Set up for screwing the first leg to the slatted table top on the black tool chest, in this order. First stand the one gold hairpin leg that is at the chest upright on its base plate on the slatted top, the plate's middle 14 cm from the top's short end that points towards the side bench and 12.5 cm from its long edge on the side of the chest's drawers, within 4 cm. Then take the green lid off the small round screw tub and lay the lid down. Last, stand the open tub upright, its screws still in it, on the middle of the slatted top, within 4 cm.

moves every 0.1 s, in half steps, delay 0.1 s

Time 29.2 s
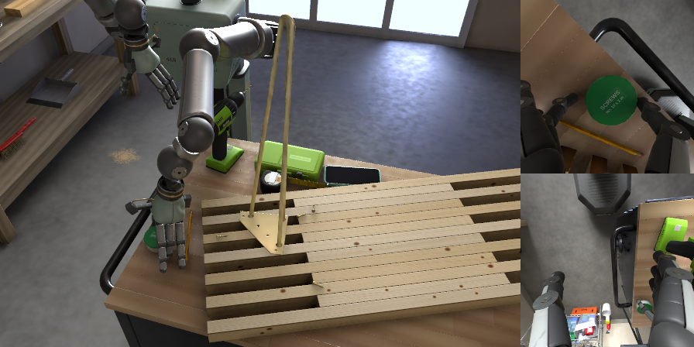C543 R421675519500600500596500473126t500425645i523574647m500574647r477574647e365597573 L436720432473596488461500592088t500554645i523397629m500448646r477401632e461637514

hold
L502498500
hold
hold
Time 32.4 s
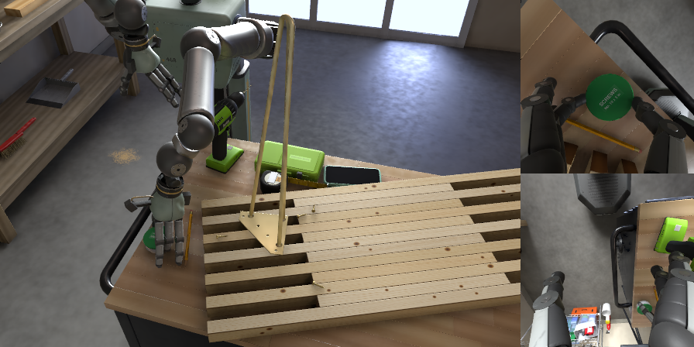C543 R421675519500600500596500473126t500425645i523593637m500574647r477593637e365597573 L436717432473596489461500592064t500545645i523421645m500463646r477418644e461636514

Ri500505496r500505496
Ri500504496r500504496
Ri500503497r500503497 L500488502
L500468502
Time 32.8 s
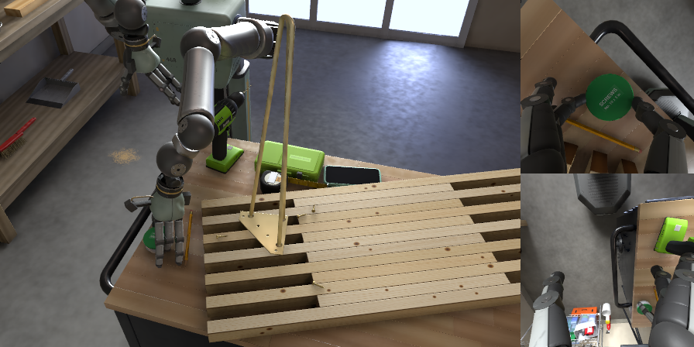C543 R421675519500600500596500473126t500424645i523601631m500574647r477601631e365597573 L436717432473596489461500592064t500545645i523421645m500463646r477418644e461636514

R502498500500494496500 L502446504500498500500
R502498498499486488500 L506428504500492500500
R504496494497480484500t500503500m500497500 L510424503500486500500
R509494489495474480500t500507500m500493500 L512432503500484502500
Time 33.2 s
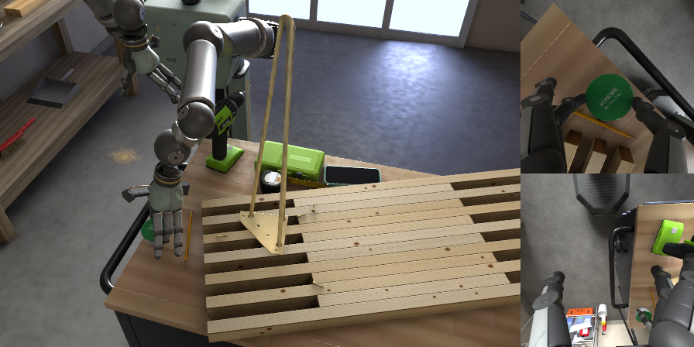C543 R422675519504600500597496478126t500424645i523602629m500574647r477602629e362598573 L436707432474596488458500591064t500545645i523421645m500463646r477418644e464632515

R515494483495470478500t500510500m500490500 L518446501500482500500
R517492479493470478500t500511500m500490500 L524456499500480500500
R522492475491470477500t500509499m500490499 L526458502500480500500
R524488475489472479500t500508499m500496499 L528460504500480500500
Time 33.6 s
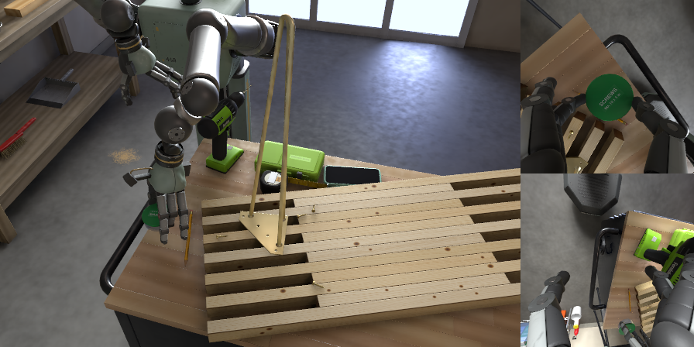C543 R425674515520598499598480499112t500434645i523603629m500563647r477603629e355602571 L440695431475596484446500584064t500545645i523421645m500463646r477418644e466626517

R524488473487472479500m500496500 L530458506500482500500
R524488471487472479500t500501501i500499501m500491501r500499501 L531462510500484500500e511474513
R526488470485474479500t500517502i500495504m500465498r500495504 L531460514500484500500e509472517
R526486470483474479500t500498500i500501500m500500499r500501500 L529458516500486500500e509476517
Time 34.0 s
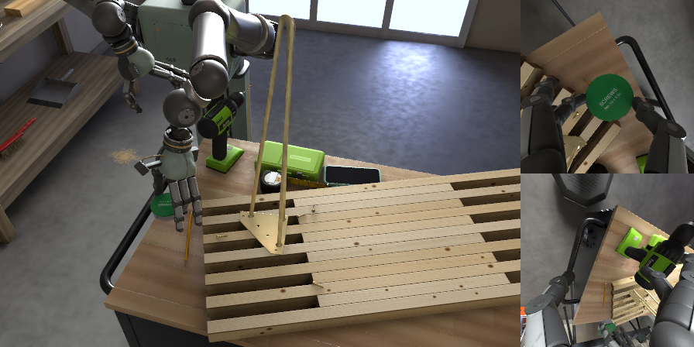C543 R431671508536593497591466523098t500441645i523602629m500556647r477602629e350606569 L446686432477596481435500576064t500545645i523421645m500463646r477418644e468620521

R526486470481474477500t500500499i500501499m500509499r500501499 L531456522500490498500e509476517
R526484466481476477500t500496499m500517500 L530454528500492498500
R528482466479476479500t500498499m500508500 L532452534500494500500
R528480466479476479500m500503500 L532450540e512464531
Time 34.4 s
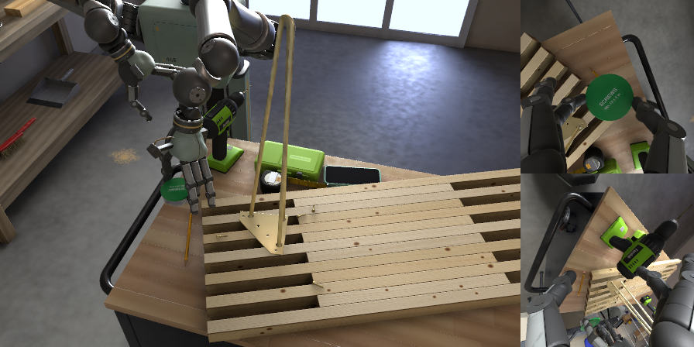C543 R437668501551586494578456544093t500443646i523602629m500553647r477602629e347611565 L453677436480596479428500570064t500545645i523421645m500463646r477418644e468613526

R528480466479478479500 L531448546e516458537
R530480462477480479500 L533444552500502500500e521454543
R530478464475480478500 L533444558500504500500e521458545
R532478462475480476500 L536442562500506500500e525458550
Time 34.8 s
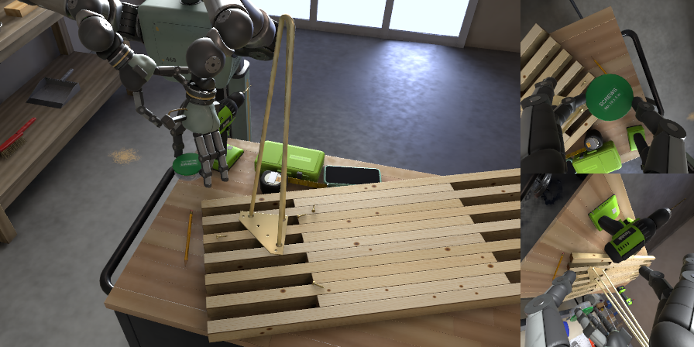C543 R444664492565575492562454564096t500443645i523602629m500556647r477602629e345616561 L460666445480596479428500569064t500545645i523421645m500463646r477418644e470603536

R534478462475482476500 L538442564500506500500e527458550
R536478462475482478500 L542444567502506500500e525464548
R540480464475484478500 L546448565e529466550
R544482465475484476500 L552452565e533466554
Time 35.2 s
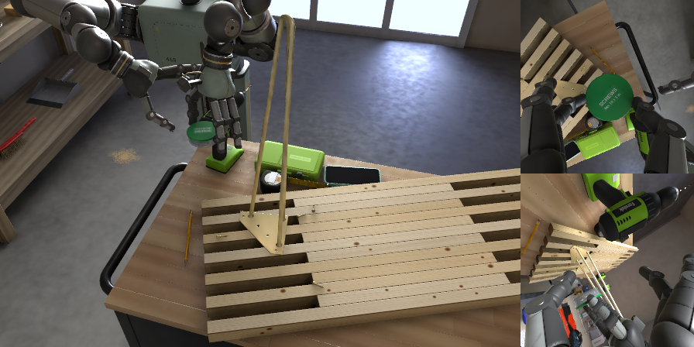C543 R452659484578561490543458580096t500442645i523602629m500556647r477602629e346623555 L468654459478595479431500572064t500545645i523421645m500463646r477418644e474594548

R550482469475484476500 L560462560500494500500e527476548
R558486473473484476500 L573470555500486500500e520482541
R563492478475486476500 L582484543502478498500e512488529
R567496482477486477500 L590498532502470498500
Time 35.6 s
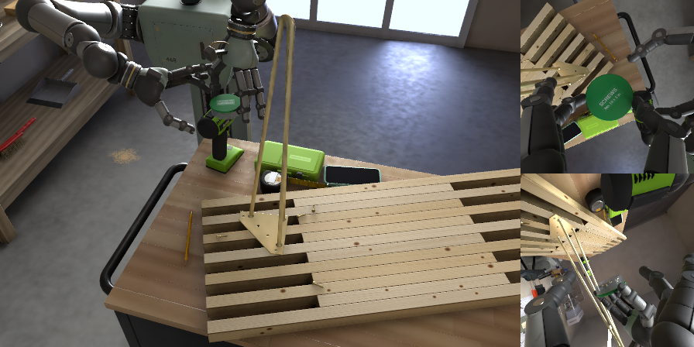C543 R463655476589545491526468591096t500442645i523602629m500556647r477602629e350631548 L482645471479595478428500569064t500545645i523421645m500463646r477418644e479588561

R567500488479488479500 L589510517502466500500
R564504494483490481500 L584516507500464500500
R558506500485490483500 L576520503500462498500
R554506503485490485500 L570522500500462498500
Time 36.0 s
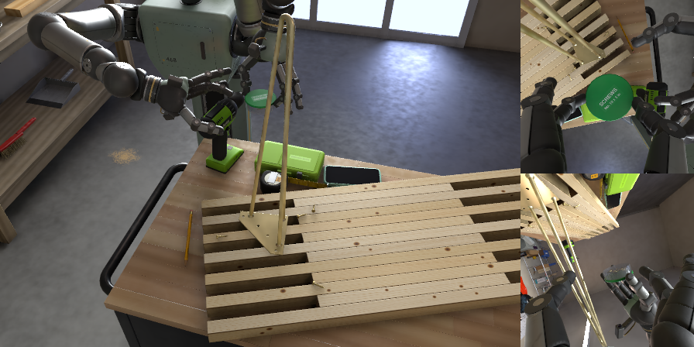C543 R478655473595529494513479597096t500442645i523602629m500556647r477602629e358640541 L501647475485595474413499549064t500545645i523421645m500463646r477418644e480587563

R552506505485492485500e535530480 L564524498500462498500
R550508505485494483500e533532482 L558522496500464498500
R544506503483494483500 L544516497500468498500
R540506502483494485500 L532512498500474498500
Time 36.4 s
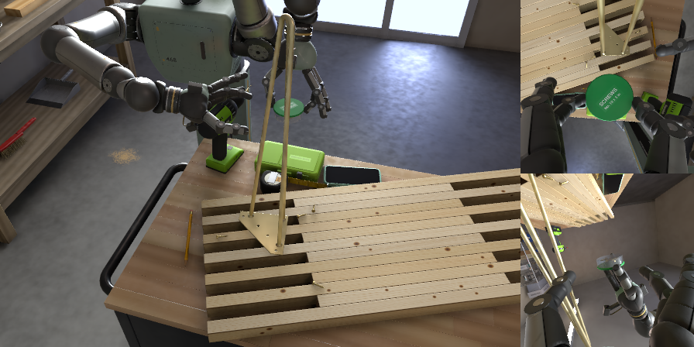C543 R490656473598517498504489599096t500442645i523602629m500556647r477602629e366646536 L516652474493596472403500523064t500545645i523421645m500463646r477418644e479588560

R534504504485498487500 L518506499500482498500
R532502504489500489500 L508502502500490500500
R522500503 L500498504498496500500
R510498503498500498500
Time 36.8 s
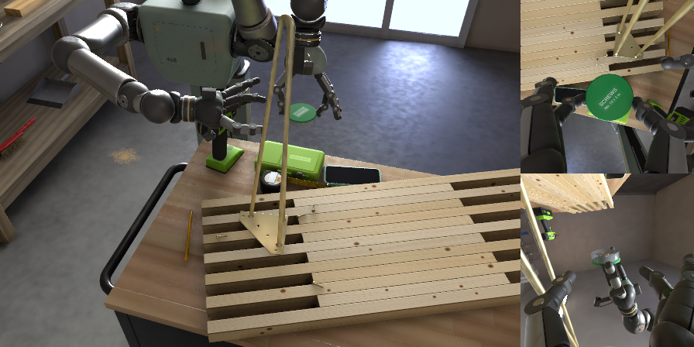C543 R498657473600507499501499600096t500442645i523602629m500556647r477602629e372653534 L521654473498596471400500508064t500545645i523421645m500463646r477418644e478589558

hold
hold
hold
hold
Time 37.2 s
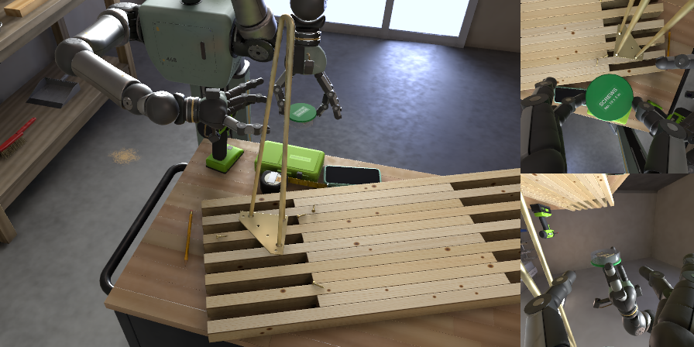C543 R500657473600506499501500600096t500442645i523602629m500556647r477602629e373653533 L521654473498596470400500508064t500545645i523421645m500463646r477418644e478589558

hold
R498496508
hold
hold
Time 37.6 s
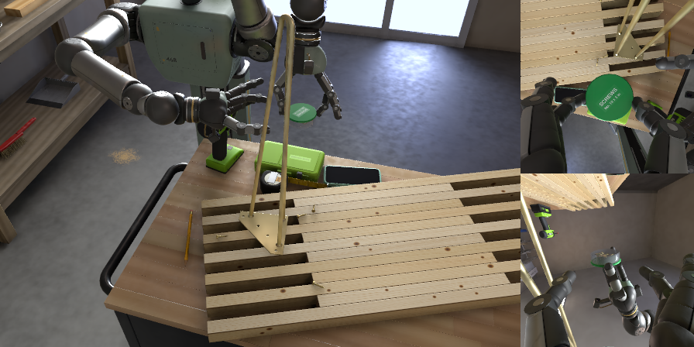C543 R500657474600506499501500600096t500442645i523602629m500556647r477602629e373653533 L521654473498596471400500508064t500545645i523421645m500463646r477418644e478589558

hold
R508498502
R520500501
R534500500
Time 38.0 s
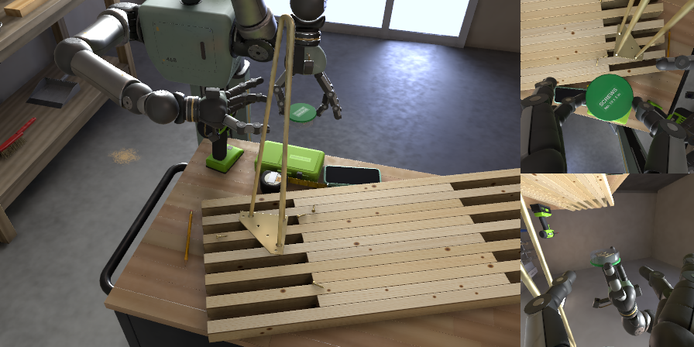C543 R500657474600506499501500600096t500442645i523602629m500556647r477602629e373653533 L521654473498596471400500508064t500545645i523421645m500463646r477418644e478589558

R542500501
R548500503
R548500503
R542500503
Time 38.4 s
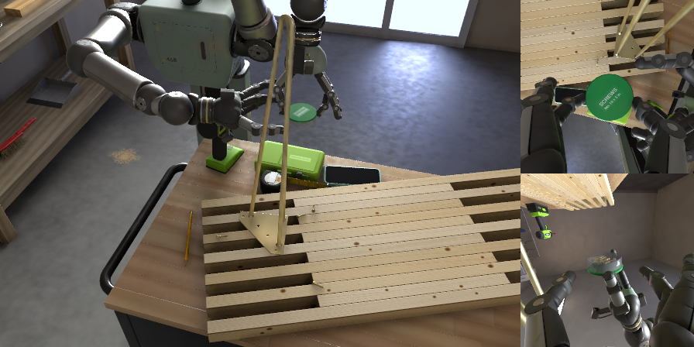C543 R509658473600506499501500600096t500442645i523602629m500556647r477602629e382654532 L521654473498596471400500508064t500545645i523421645m500463646r477418644e478589558

R532500502t500503500m500499500
R526500502t500507500m500495500
R518500503t500510500m500492500
R508498504t500510500m500489500
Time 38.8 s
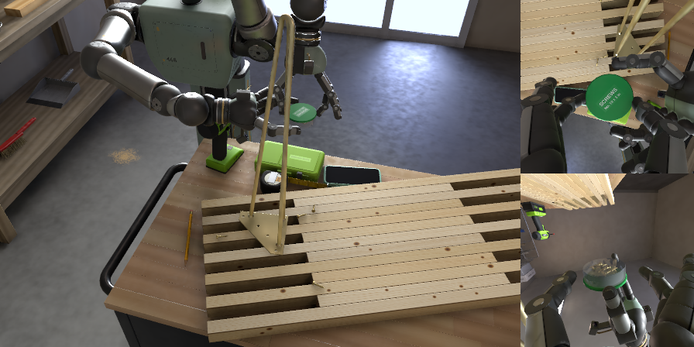C543 R518658473600506499501500600093t500445645i523602629m500555647r477602629e390655532 L521654473498596471400500508064t500545645i523421645m500463646r477418644e478589558

Rt500508500m500489500
Rt500506500m500488500
Rt500498500m500495500
Rt500494500m500495500
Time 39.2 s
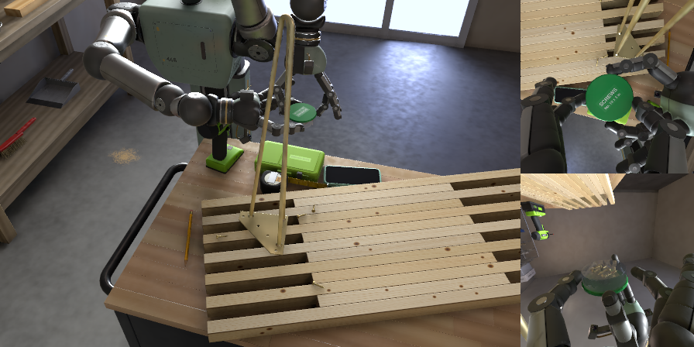C543 R519658473600506499501500600071t500454645i523602629m500542647r477602629e391655532 L521654473498596471400500508064t500545645i523421645m500463646r477418644e478589558

Rm500495500
hold
Rm500495500
Rm500495500
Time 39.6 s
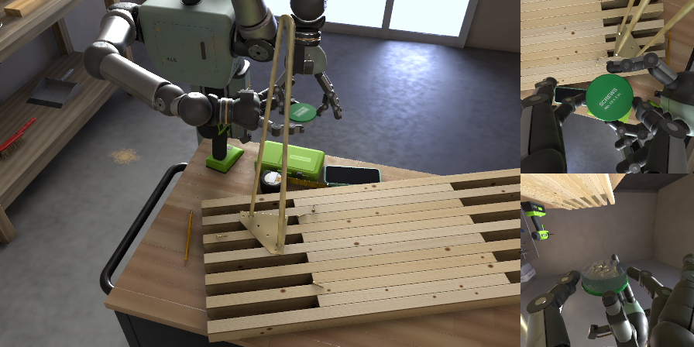C543 R519658473600506499501500600070t500449645i523602629m500536647r477602629e391655532 L521654473498596470400500508064t500545645i523421645m500463646r477418644e478589558

Rt500503500m500499500
R498498502t500512499i500498502m500487497r500498502
Rt500524498i500495504m500470491r500495504
Rt500535494i500494505m500455480r500494505
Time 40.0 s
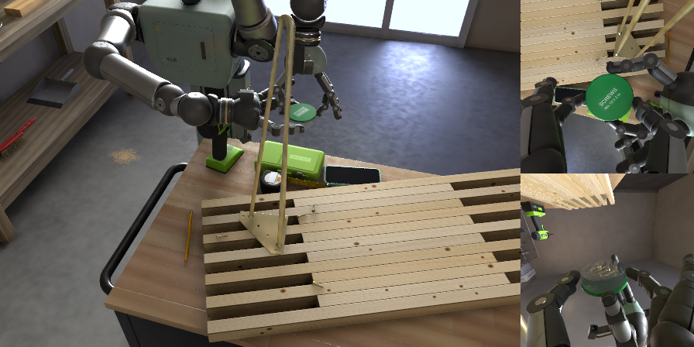C543 R519658473600506499501500600065t500451645i523602629m500534647r477602629e391655532 L521654473498596470400500508064t500545645i523421645m500463646r477418644e478589558

Rt500535493i500494505m500452477r500494505
Rt500537491i500494505m500450475r500494505
Ri500493505r500493505
Ri500493505r500493505
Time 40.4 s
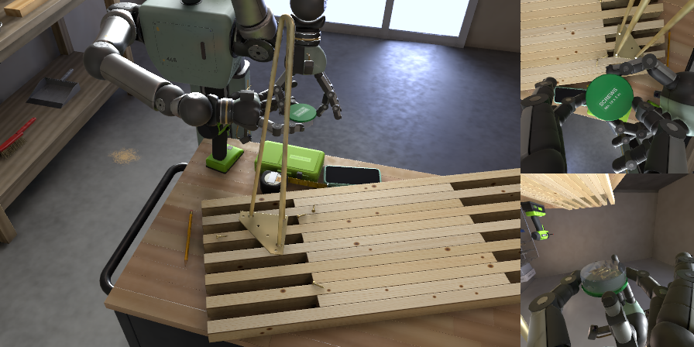C543 R519658473600506499501500600060t500455645i523595635m500532646r477595635e391655532 L521654473498596470400500508064t500545645i523421645m500463646r477418644e478589558

Ri500493504r500493504
Ri500493504r500493504 Lt500479497m500529494
Ri500493504r500493504 L500494504t500468493i500499499m500543485r500499499
Ri500493504r500493504 L500490504t500465491i500500499m500547482r500500499
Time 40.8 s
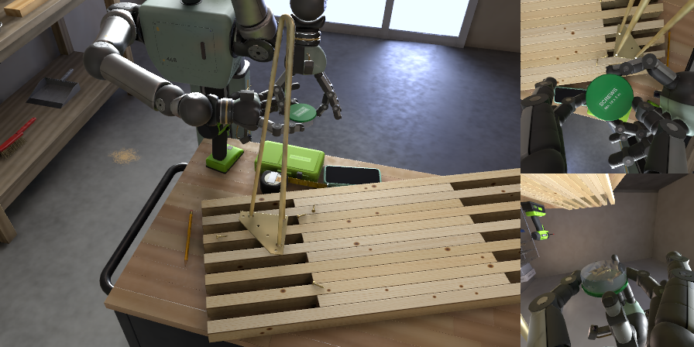C543 R519658473600506499501500600059t500456645i523587641m500532646r477587641e391655532 L521654473498596470400500508064t500545645i523421645m500463646r477418644e478589558

L500488504t500464491i500501500m500547481r500501500
L500486504m500547481r500503501
L498484504r500504502
L498484502
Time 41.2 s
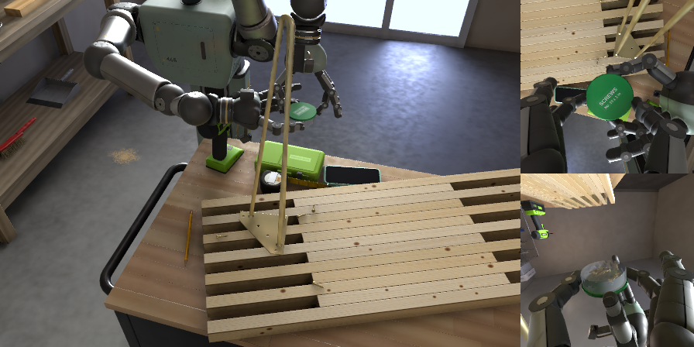C543 R519658473600506499501500600059t500456645i523581644m500532646r477581644e391655532 L521653473498596471400500508063t500544645i523421645m500464646r477419643e478588559

L500482502
L500480504
L500480504
L498488504e505502490
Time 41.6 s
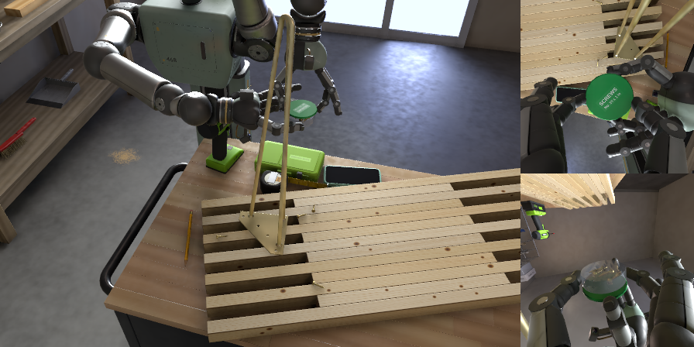C543 R519658473600506499501500600059t500456645i523580644m500532646r477580644e391655532 L521651473498596470400501508063t500544645i523422645m500464646r477422645e479588559

L498490504e501506484
L498490504e501506486
L498490504
L498490504
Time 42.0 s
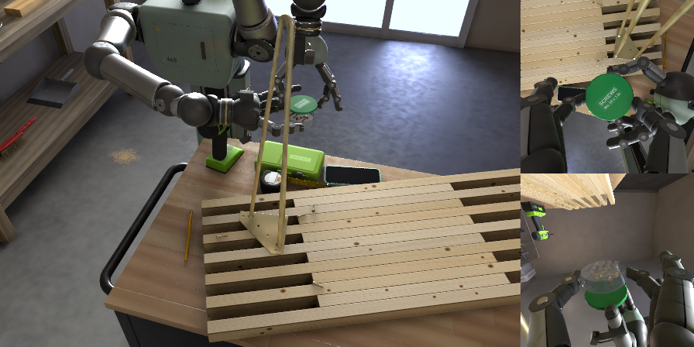C543 R519658473600506499501500600059t500456645i523580644m500532646r477580644e391656532 L521648473498596470400500508063t500544645i523422645m500463646r477422645e479588558

hold
hold
L498498502
hold
